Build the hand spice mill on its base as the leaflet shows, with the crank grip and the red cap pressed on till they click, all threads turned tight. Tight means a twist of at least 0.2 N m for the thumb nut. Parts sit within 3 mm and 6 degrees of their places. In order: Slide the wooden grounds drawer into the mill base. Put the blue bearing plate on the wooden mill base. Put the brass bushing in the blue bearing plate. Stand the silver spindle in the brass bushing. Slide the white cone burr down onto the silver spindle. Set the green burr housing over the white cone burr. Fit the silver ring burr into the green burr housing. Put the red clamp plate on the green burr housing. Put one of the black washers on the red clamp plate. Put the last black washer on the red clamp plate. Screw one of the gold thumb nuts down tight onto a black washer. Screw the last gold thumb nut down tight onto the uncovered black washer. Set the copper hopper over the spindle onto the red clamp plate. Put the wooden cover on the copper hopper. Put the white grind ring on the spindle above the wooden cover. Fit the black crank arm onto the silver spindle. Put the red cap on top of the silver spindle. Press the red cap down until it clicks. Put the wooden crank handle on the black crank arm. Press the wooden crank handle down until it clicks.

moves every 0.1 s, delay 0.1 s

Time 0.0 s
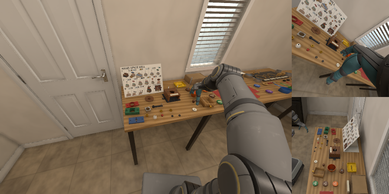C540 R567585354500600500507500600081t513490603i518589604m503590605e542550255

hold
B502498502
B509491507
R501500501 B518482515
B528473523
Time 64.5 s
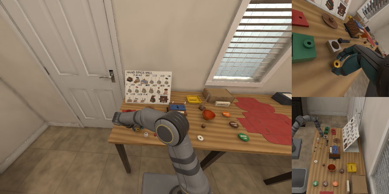C539 R488652349500600500590500544029t513518604i520558606m505561605e522567295

Rt499504500i500494500m500496500
R501500500t499504500i500494500m500496500
Rt500504500i500494500m500496500
Rt500499500i500499499m500496500
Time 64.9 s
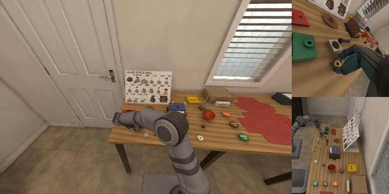C539 R488652349500600500590500544020t512521605i521552606m506556605e522567296

Ri499500499m500496500
Rm500495500
Rt501505499i499497500m499500500
Rt501512498i499495499m500499499
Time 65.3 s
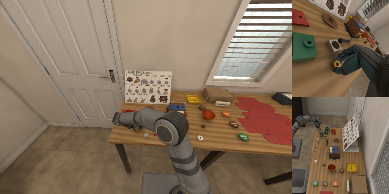C539 R488652349500600500590500544020t512519605i520552605m506552605e522567295

Rt501516496i499493498m500497498
Rt501511497i499494498
Rt501509498
hold
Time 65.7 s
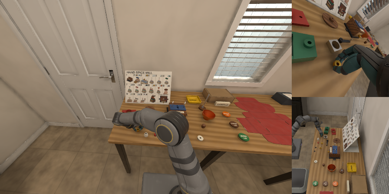C539 R488652349500600500590500544017t512522604i520551606m505553605e522567295

hold
R501491500
R503481501500499500500
R510467505500496500500
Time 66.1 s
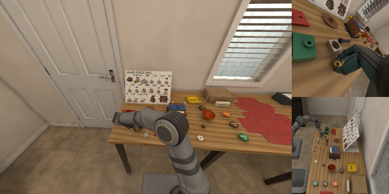C539 R488652349500600500590500544018t512522604i520551605m506553605e522567295

R519457509500494500500
R532451516500492500500
R542449521500491500500
R550451526500490500500
